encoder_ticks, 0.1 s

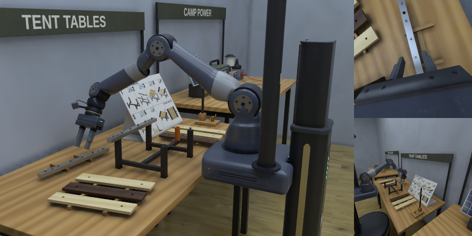R joints -7 66 53 35 60 -94, 664 182 79, 4 50 -86, 99 -11 -2, 44. Torso joints 469. Base. Camera -315 1261 563, 44 -86 -26, -89 -46 0
1973,2796,2654,2447,2730,976,44,469,0,0,2048

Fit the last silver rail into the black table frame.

1963,2817,2647,2456,2709,964,44,469,0,0,2048
